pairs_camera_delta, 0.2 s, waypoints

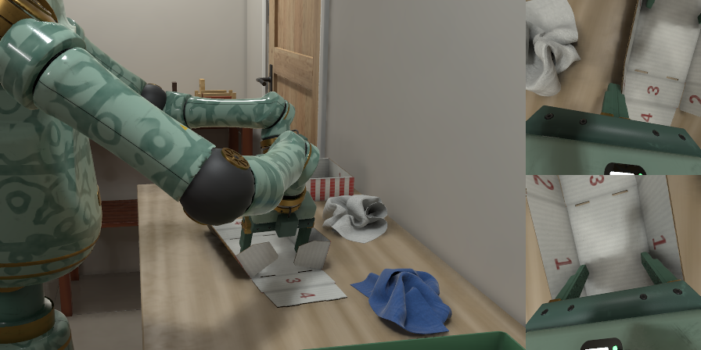R 17 137 1180, -14 78 61, 95 -7 31, 94. L 45 77 1354, 11 99 -11, -95 7 -30, 0. Base. Camera 443, 1 -97 -25

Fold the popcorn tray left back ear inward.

R: position x=+0 y=+7 z=+3 rotation rx=-0.2 ry=+0.0 rz=+0.2 grip=+1 | L: position x=-21 y=+3 z=-6 rotation rx=-0.1 ry=+0.0 rz=+0.3 | base forward=+0 left=+0 turn_left=+0.0
